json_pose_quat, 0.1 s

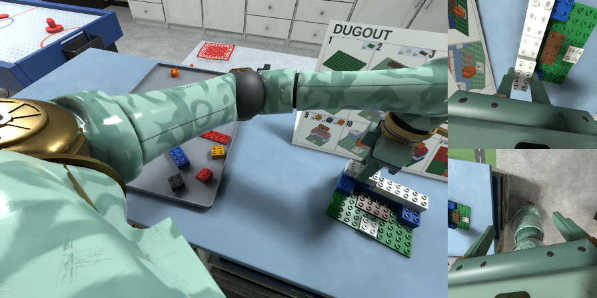R 339 -323 296, 0 0 -100, -63 -78 0, 110. L 589 49 59, 1 0 -100, -96 -28 -1, 30. Base. Head 50 51. Camera 191 58 444, 41 48 -78, 76 -65 0
{"right": {"position": [0.339, -0.323, 0.296], "rotation": [0.000, -0.942, 0.334, 0.001], "gripper": 0.110}, "left": {"position": [0.589, 0.049, 0.059], "rotation": [0.004, -0.800, 0.600, -0.001], "gripper": 0.030}, "base": [0.000, 0.000, 0.000], "head": [0.866, 0.893]}

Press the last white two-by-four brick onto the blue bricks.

{"left": {"position": [0.589, 0.047, 0.051], "gripper": 0.000}}
